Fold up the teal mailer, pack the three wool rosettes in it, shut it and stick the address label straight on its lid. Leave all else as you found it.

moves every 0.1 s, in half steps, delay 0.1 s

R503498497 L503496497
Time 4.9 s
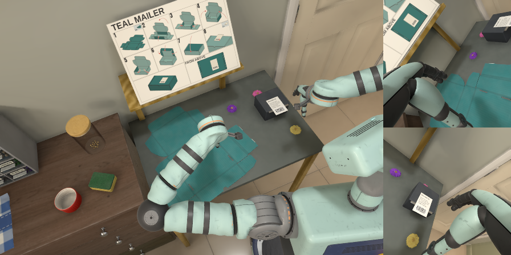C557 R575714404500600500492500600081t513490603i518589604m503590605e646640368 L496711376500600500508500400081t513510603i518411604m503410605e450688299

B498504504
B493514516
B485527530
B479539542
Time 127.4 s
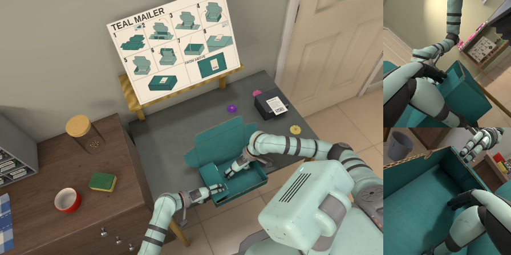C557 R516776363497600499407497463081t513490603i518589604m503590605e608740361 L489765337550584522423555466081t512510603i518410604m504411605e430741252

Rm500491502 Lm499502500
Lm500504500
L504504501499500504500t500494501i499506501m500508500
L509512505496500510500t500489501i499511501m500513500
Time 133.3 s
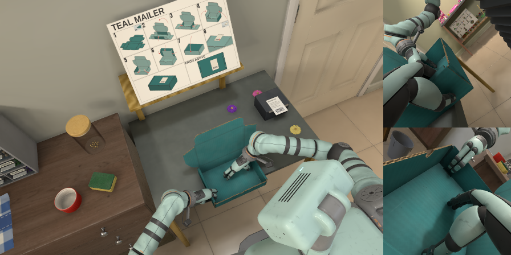C557 R516776363497600500407497463081t513492602i518589604m504591605e609740362 L485773336521597511414524455004t513462602i517447605m504445604e424730257

Rm500486503
hold
hold
Lm500509496
hold
Rt499503500
hold
Rm500490502
hold
hold
Rt499502501
hold
Rm500491503
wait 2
Rm500492502
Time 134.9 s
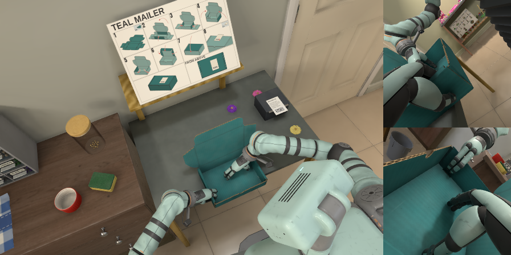C557 R516776363496600499407496463081t513492603i518589604m503588606e609741361 L485773336521597511414524455004t513462602i517447605m504445604e424731257

hold
R506516500t500512503i500490502m500493500 L501492501499500501500
R506512500t500511502i500484501m500489499 L504494501497500503500
R506502500i500485501 L504494501497498506500
R506488500t500509501i500496500m500487500 L504496501497498506500
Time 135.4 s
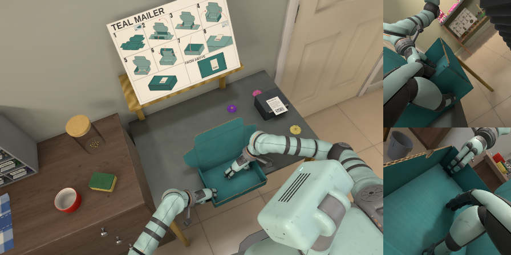C557 R516776364498600500407498463075t512495604i517578605m503585605e609740362 L486773336519598510414522455004t513462602i517447605m504445604e423730259

R501476499t500507500i500495500m500494500 L506498500499500504500
R497466495t500504500m500494501
R489462488501502501500t500504500
R475458480500504503500t500506500i500496500m500497500
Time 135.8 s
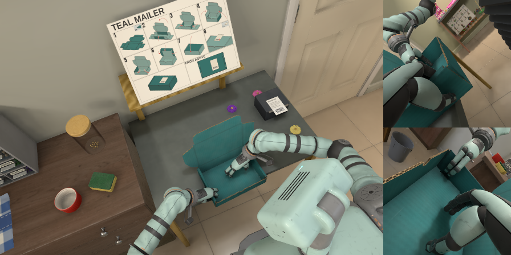C557 R515771363498600500407498463057t513504604i517572605m503574605e608737364 L486773336517598510413519454004t513462602i517447605m504445604e423729259

R462456474502504504500t501519499i500488499m500494499
R454456470504504504500t500503500i500499500m500498500
R453460472502506504500t500496500i500504500m500501500
R455466476502506504500m500502500 L501498499
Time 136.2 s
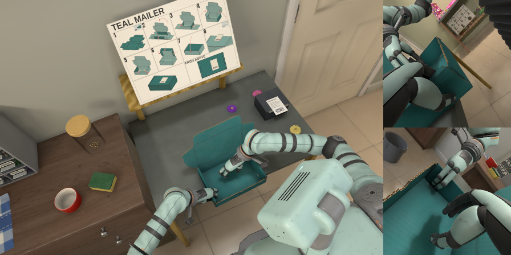C557 R506761358496600502406497466042t513514604i517566605m503570605e599733366 L486773336517598510413519454004t513462602i517447605m504445604e423729259

R455474481503504505500m500501500
R455480487502504504500e454500494
R458490490503504503500
R464504486504504504500
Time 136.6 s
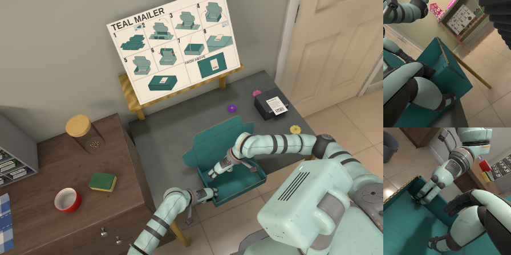C557 R496757354494600503405495470052t513507604i517571605m503572605e589732366 L486773336517598510413519454004t513462602i517447605m504445604e423730259

R475508486
R491504492
hold
hold
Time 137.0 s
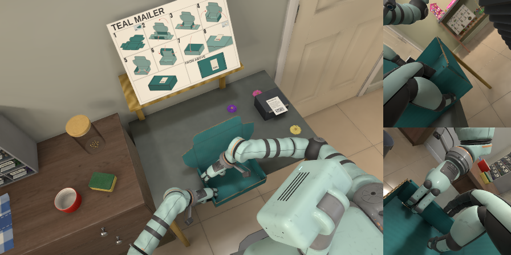C557 R491758352492600505404494471052t513507604i517571605m503572605e586733364 L486773336517598510413519454004t513462602i517447605m504445604e423730259

hold
R500498500499496501500
R500500500499492501500
R500504500500492500500
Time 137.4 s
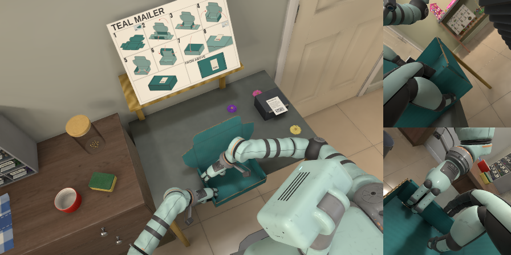C557 R491759353492600504405493469052t513507604i517571605m503572605e586733364 L486773336517598510413519454004t513462602i517447605m504445604e423730259

R500508500 L503498500499500501500t504478489m500510496
R503510500 L503502500497500503500
R504512498 L503504500497500506500
R506514500 L503504500497500506500
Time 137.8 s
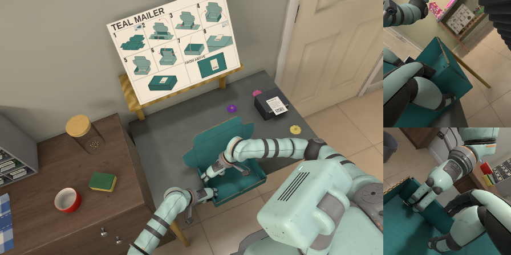C557 R490760353491600504406493466052t513507604i517572605m503572605e586734364 L486774336515598508413517454004t513462603i517447605m503445604e423729261

R504516501i501500501 L503506500497500506500
hold
Ri502499501
hold
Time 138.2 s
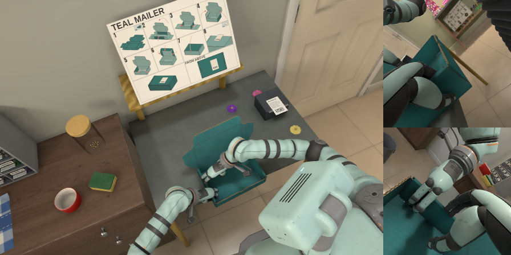C557 R491761353490599503406491467053t513507604i517573605m503572605e587735363 L486774336512599507412514454004t513462603i517447604m503446604e423729262

Ri502498501
hold
hold
R503516500 L501506499499500501500
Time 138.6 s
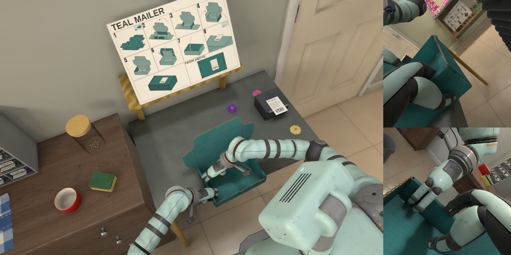C557 R491761353489599503406491467053t513507604i517573605m503572605e587735363 L486774336512599507412514454004t513462603i517447604m503446604e423729262

R503518500i502497501 L503510500497500503500
L503512500496500507500
R501520499 L503514500495500509500
Ri502496500 L503516500494500510500
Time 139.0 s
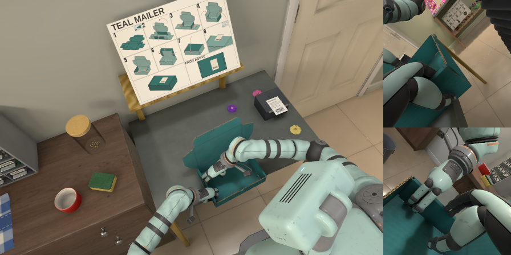C557 R491761353489599503406491467053t513507604i517573606m503572605e587736363 L486774336509599506412511454003t513462603i517447604m503446604e423728264

L503516500492500515500t504477487i500517494m501507498
Ri502495500 L503516500492500517500
L504518501491500519500
L503518500490500518500
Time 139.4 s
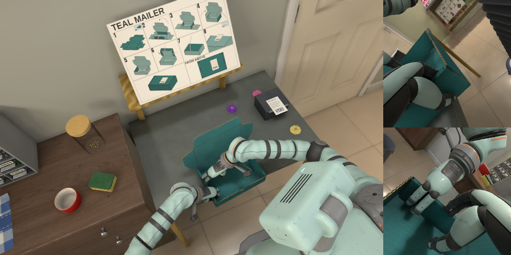C557 R491761353489599503406490467053t513507604i517573605m503572605e587736363 L486774336498600502412499453003t513462603i518447605m504446604e423727269

L503520500490500515500
Ri503495501 L501520499494500510500
L500518497496500507500
Ri503494501 L500514497499502501500
